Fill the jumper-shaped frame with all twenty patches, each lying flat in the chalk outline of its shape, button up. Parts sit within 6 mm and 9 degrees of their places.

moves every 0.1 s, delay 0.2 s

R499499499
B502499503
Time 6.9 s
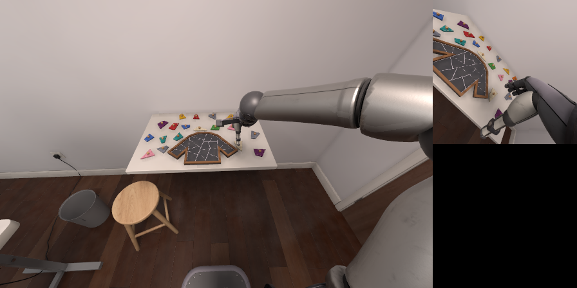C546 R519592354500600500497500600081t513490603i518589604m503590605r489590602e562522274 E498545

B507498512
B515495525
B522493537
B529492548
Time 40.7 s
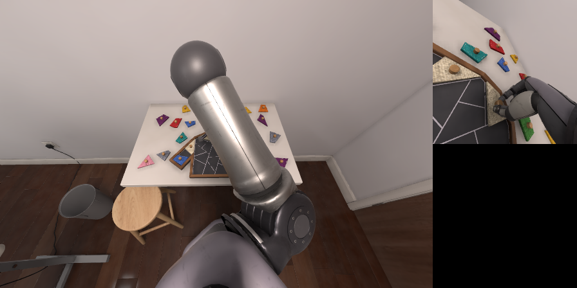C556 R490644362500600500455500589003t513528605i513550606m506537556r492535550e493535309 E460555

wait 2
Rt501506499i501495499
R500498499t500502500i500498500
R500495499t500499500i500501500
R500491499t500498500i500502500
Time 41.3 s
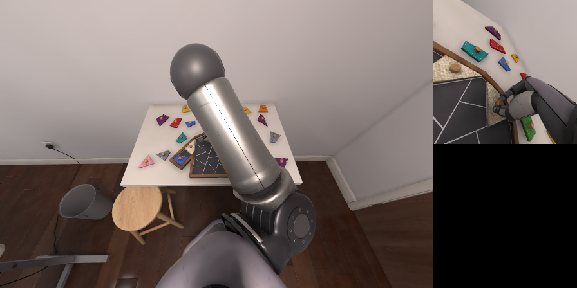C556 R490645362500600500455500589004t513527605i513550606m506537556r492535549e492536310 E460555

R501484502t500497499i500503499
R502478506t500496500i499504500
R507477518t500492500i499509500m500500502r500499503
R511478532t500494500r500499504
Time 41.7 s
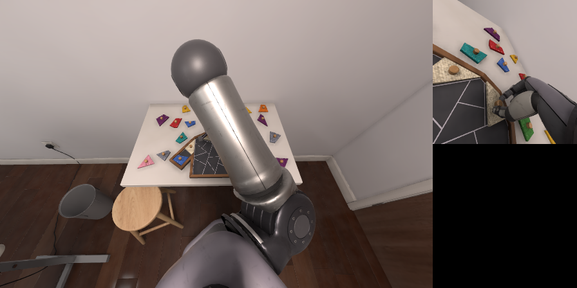C556 R490642363500600500455500589007t512525605i513552605m506537556r492535549e495532309 E460555

R517484548r500499504
R521489557500500500500m500500502r500500503
R521494554r500500502
R519496547m499500502
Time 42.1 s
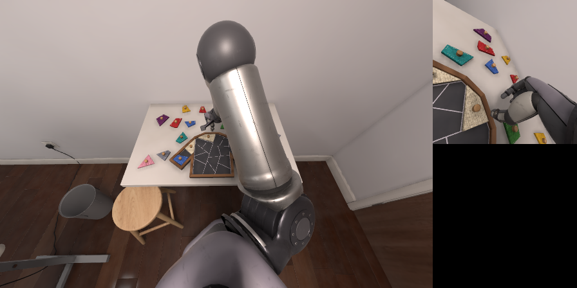C556 R494635374500600499455500589018t512518605i512560606m506537558r492534554e514530316 E460555

R516496540502501500500m499500502
R516496536
R516498540m500500502
R519501550
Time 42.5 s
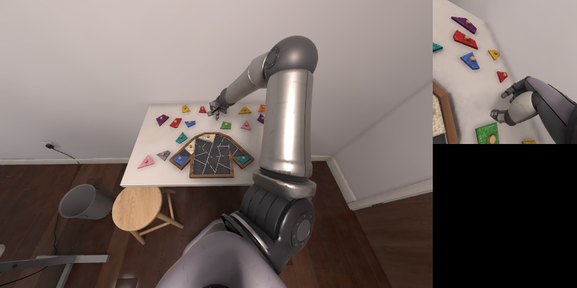C556 R500634392500600500455500589018t512518605i512561606m505537561r492534555e543543323 E460555

R522505555
R523510553500501500500
R519514542
R512516529
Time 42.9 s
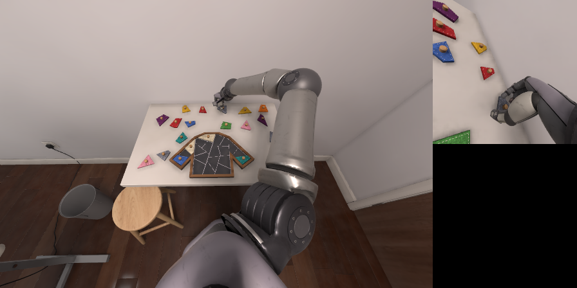C556 R506635407500600500455500590018t512518605i512561606m505537562r492534555e548560328 E460555

R507515517
R503509508
hold
hold
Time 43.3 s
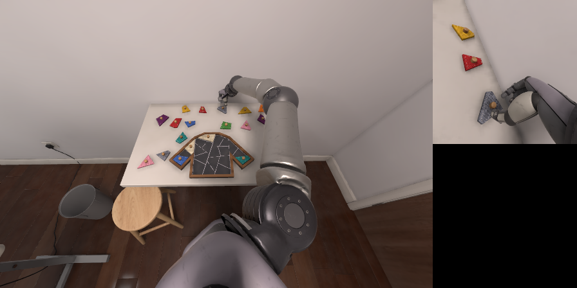C556 R510641417500600500456500590018t512518605i512561606m505537562r492534555e543570330 E460555

hold
hold
R499508500t500505500i500493500
R499516500
R499517500t500505500i500493500
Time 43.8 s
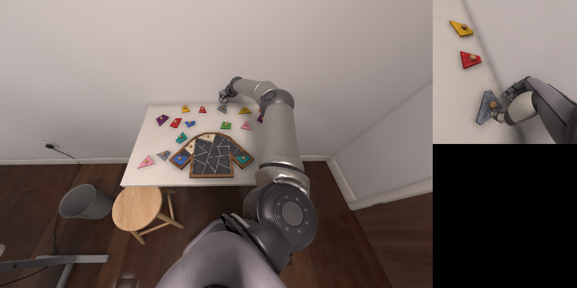C556 R510641417500600500456500590018t512518605i512561606m505537562r492534555e542571331 E460555

R500512500t500505500i501493500
R500506499t500504500i501493500
Rt500504500i501493500
Rt500505500i501493500
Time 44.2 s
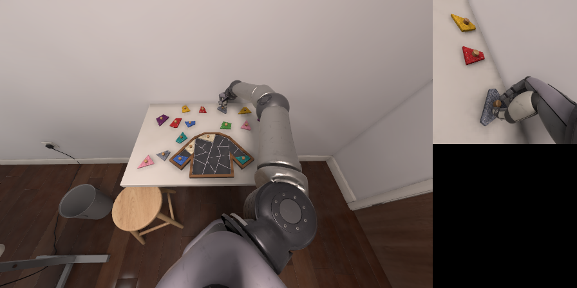C556 R510647418500600500456500590006t512525605i513551606m505537562r492534555e540574331 E460555

R500499499t501502499i501495498
R500492499t501506498i502492497m500500498r500500499
R500482497i501492497m500500497r500500497
R498470492500504500500t501509498i501492498
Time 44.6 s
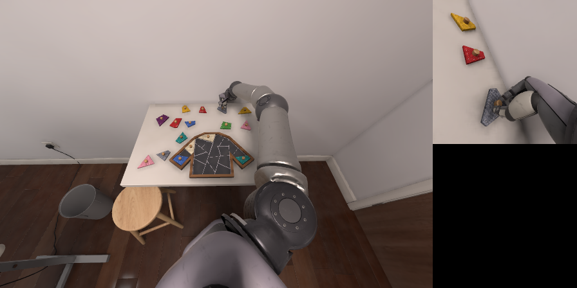C556 R510646418500600500456500590005t513525605i514548606m505537562r492534555e540574331 E460555

R494464484500510500500t500508498m500500497
R490466474500517500500r500500498e506445490
R488471465499523500500t500506499i501493498m500500497
R488478459499528500500m500500499r500501499
